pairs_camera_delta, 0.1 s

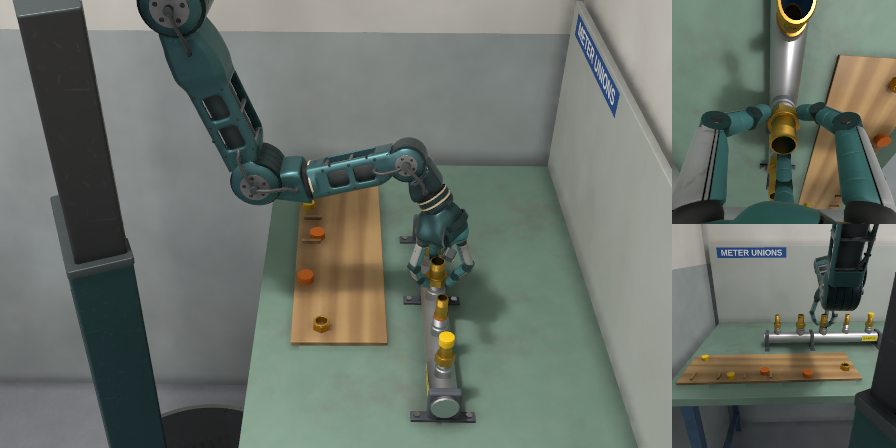R 186 94 1596, 0 80 60, -89 -27 36, 35, tips 0 -26 152, 22 12 152, -23 13 152. Base. Camera 1960, 0 -80 -60

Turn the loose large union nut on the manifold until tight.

position x=+0 y=+0 z=+0 rotation rx=+0.0 ry=+22.5 rz=+16.7 grip=-16 thumb thumb_x=+0 thumb_y=+6 thumb_z=-2 index index_x=-9 index_y=-5 index_z=-4 middle middle_x=+9 middle_y=-5 middle_z=-4 | base forward=+0 left=+0 turn_left=+0.0
